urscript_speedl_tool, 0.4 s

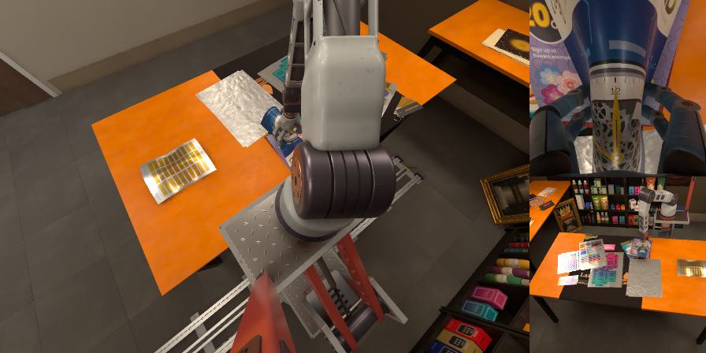R 103 699 513, 0 100 0, -82 0 -58, 74, tips 19 -45 146, 18 44 147, -18 41 146, -18 -43 147. Base. Camera 725, 0 92 40, 100 0 0

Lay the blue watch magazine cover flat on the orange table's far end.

speedl(in_tool([0.001, -0.004, -0.031, 0.00, 0.00, 0.00]), a=5)
rq_move(114)
set_thumb([0.000, 0.000, 0.000])
set_index([0.000, 0.000, 0.000])
set_middle([0.000, 0.000, 0.000])
set_ring([0.000, 0.000, 0.000])
set_base([0.000, 0.000, 0.000])
